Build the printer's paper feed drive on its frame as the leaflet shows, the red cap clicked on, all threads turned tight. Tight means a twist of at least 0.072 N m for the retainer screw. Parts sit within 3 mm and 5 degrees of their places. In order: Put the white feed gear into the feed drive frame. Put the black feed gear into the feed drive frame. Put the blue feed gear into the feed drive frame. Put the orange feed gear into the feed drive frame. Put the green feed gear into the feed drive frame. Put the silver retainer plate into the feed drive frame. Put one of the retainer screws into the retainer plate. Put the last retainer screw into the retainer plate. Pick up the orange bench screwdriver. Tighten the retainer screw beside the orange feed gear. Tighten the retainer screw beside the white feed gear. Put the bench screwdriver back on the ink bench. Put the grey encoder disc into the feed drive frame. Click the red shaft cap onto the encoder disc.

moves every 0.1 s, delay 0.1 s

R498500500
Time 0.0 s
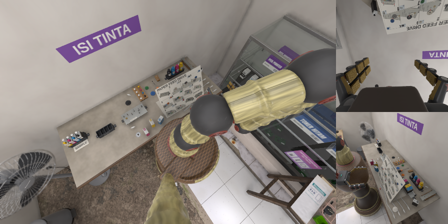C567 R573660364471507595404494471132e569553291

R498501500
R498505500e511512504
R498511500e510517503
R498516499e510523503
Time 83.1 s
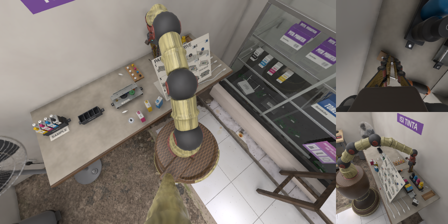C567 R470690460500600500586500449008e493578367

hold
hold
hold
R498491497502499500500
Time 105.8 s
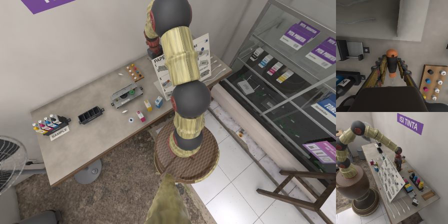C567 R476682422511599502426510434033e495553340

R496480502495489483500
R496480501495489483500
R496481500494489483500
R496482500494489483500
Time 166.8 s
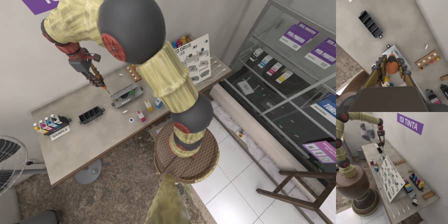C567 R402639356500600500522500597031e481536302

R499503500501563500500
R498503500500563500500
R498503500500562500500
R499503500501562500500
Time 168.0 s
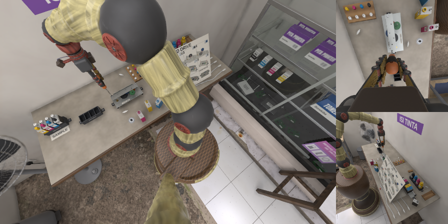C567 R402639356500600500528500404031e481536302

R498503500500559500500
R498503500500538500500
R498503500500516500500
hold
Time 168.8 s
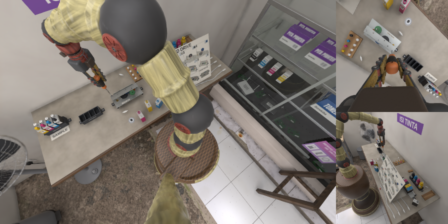C567 R402639355500600500476500403031e482535301

R498498500500453499500
R498500500500441499500
R498500500499439500500
R498501500499439500500
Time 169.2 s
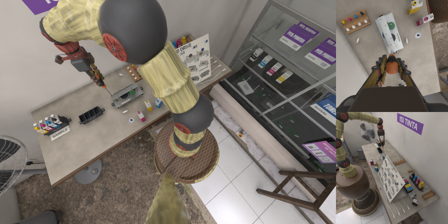C567 R402638355500600500548500412031e481535301

R498501500500439500500
R498501500500438500500
R499500500500438499500
R499501500500439499500
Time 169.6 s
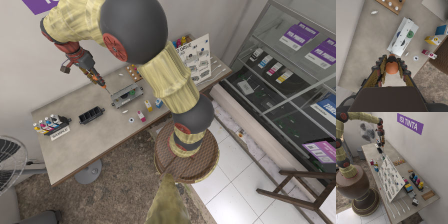C567 R402638355500600500598500481031e482535301

R498501500500439499500
R498501500500438500500
R498500500499438500500
R499500500499439499500
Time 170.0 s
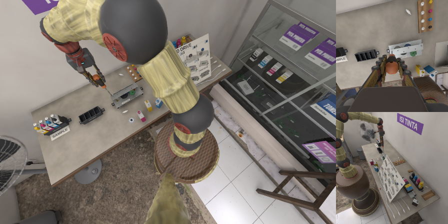C567 R402638355500600500578500563031e482535301

R499501500500439499500
R498501500500438500500
R498501500500438500500
R498501500500438500500
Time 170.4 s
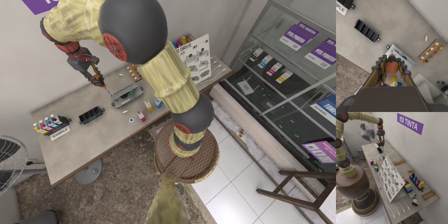C567 R402638355500600500513500599031e482535301

R498501500500439500500
R498501500500439499500
R499500500500438499500
R498501500500438500500
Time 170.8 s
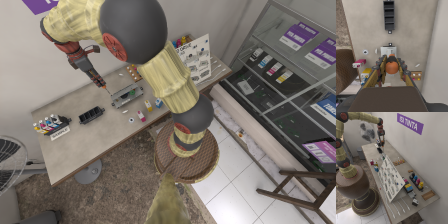C567 R402638356500600500425500566031e481535301

R498501500500443500500
R499505500500463500500
R499507500500489500500
R499506500500521500500
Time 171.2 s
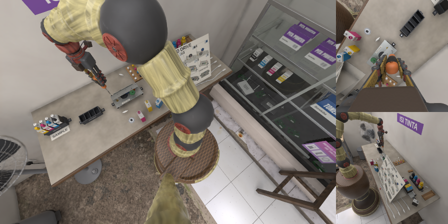C567 R402639356500600500402500519031e481536301

R498503500500546500500
R498503500500559500500
R498503500500563500500
R498503500500563500500
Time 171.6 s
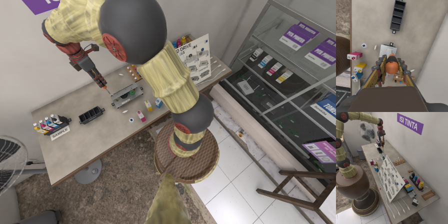C567 R402639356500600500440500580031e481536302

R498503500500563500500
R498503500500563500500
R498503500501563500500
R498503500501563500500
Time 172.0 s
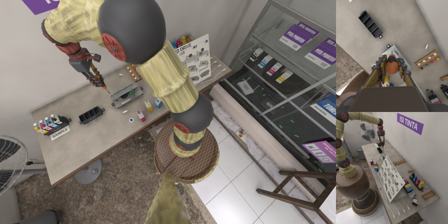C567 R402639356500600500523500597031e481536302

R499503500501562501500
R499503500501562501500
R499503500501563500500
R498503500500563500500
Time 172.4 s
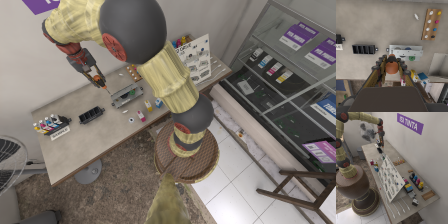C567 R402640356500600500589500545031e481536302

R498503500501563500500
R498503500501563500500
R499503500501563500500
R499503500501563500500
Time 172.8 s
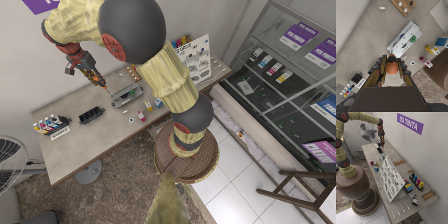C567 R402640356500600500592500460031e481536302

R499503500501563500500
R498503500500563500500
R498503500500562500500
R498503500500562500500
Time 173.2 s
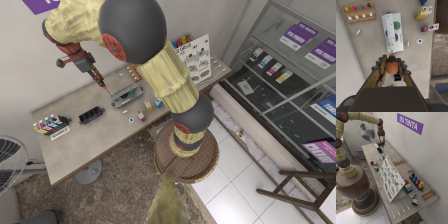C567 R402640356500600500528500404031e481536302

R499503499501559500500
R499503499500539500500
R499503500500516500500
R498503500
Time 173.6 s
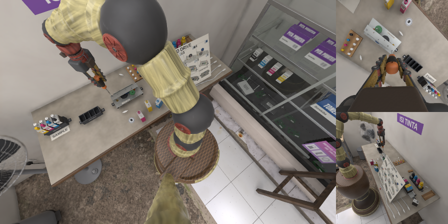C567 R402640356499600500474500404031e481536302

R498503500500501499500
hold
hold
R499499500500499500500
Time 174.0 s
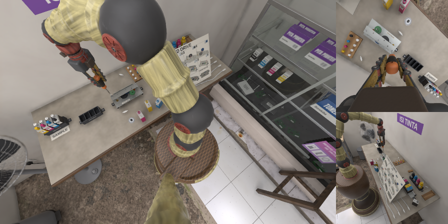C567 R402640356500600500473500404031e481536302

R499496500500494500500
R498496500500475499500
R498498499500454499500
R498500499500441499500
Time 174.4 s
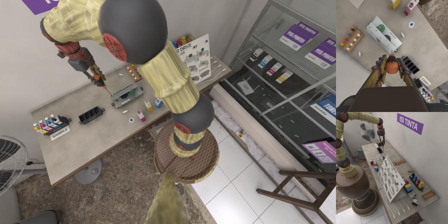C567 R402638355500600500506500400031e481535301

R499500500500438500500
R499501500499438500500
R498501500499439500500
R498501501500439499500
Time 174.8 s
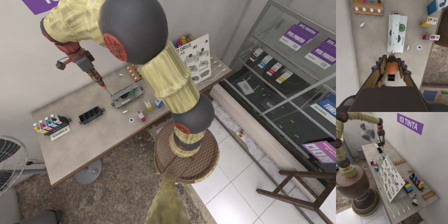C567 R402638355500600500581500441031e482535301

R498501501500439499500
R499501500500439499500
R498501500500438500500
R498500500500438500500
